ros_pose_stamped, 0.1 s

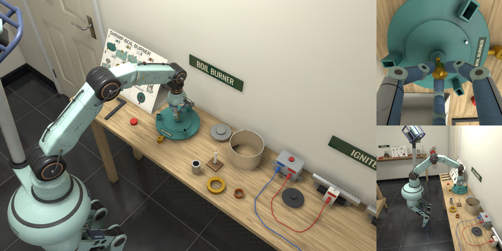R 593 -32 91, 0 0 -100, -94 34 0, 17, tips 0 -15 145, 14 9 145, -16 9 146. Base. Camera -105 -920 1330, 42 49 -76, 76 -66 0
pose: {position: {x: 0.5935, y: -0.0319, z: 0.0907}, orientation: {x: -0.574, y: 0.819, z: 0.000, w: 0.002}}
gripper: {position: 0.0174}
thumb: {thumb_x: 0.0000, thumb_y: -0.0152, thumb_z: 0.1454}
index: {index_x: 0.0145, index_y: 0.0085, index_z: 0.1455}
middle: {middle_x: -0.0159, middle_y: 0.0087, middle_z: 0.1458}
base: {forward: 0.0000, left: 0.0000, turn_left: 0.000}

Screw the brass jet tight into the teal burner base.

pose: {position: {x: 0.5953, y: -0.0320, z: 0.0823}, orientation: {x: -0.574, y: 0.819, z: -0.003, w: 0.005}}
gripper: {position: 0.0025}
thumb: {thumb_x: 0.0000, thumb_y: 0.0047, thumb_z: 0.1338}
index: {index_x: -0.0121, index_y: -0.0054, index_z: 0.1273}
middle: {middle_x: 0.0121, middle_y: -0.0073, middle_z: 0.1268}
